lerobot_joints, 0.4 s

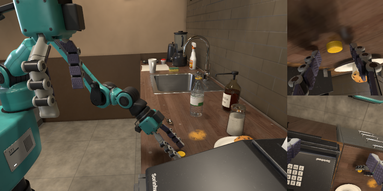R joints 20 13 94 0 90 -20, 507 -350 330, 0 0 -100, 0 100 0, 116. L joints -23 56 140 0 45 0, 756 -125 30, 65 -27 -71, 38 92 0, 56. Torso joints 229. Camera 643 -646 447, 0 93 -36, 100 -2 -4
{"right_j1.pos": 19.8, "right_j2.pos": 12.5, "right_j3.pos": 94.0, "right_j4.pos": 0.0, "right_j5.pos": 89.9, "right_j6.pos": -19.8, "right_grip.pos": 100, "left_j1.pos": -22.7, "left_j2.pos": 55.9, "left_j3.pos": 140.1, "left_j4.pos": -0.1, "left_j5.pos": 44.8, "left_j6.pos": 0.1, "left_grip.pos": 49, "t1.pos": 228.9}

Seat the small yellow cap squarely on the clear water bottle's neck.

{"right_j1.pos": 19.8, "right_j2.pos": 12.5, "right_j3.pos": 94.0, "right_j4.pos": 0.0, "right_j5.pos": 89.9, "right_j6.pos": -19.8, "right_grip.pos": 100, "left_j1.pos": -22.6, "left_j2.pos": 57.9, "left_j3.pos": 139.7, "left_j4.pos": -0.1, "left_j5.pos": 44.7, "left_j6.pos": 0.1, "left_grip.pos": 49, "t1.pos": 228.9}
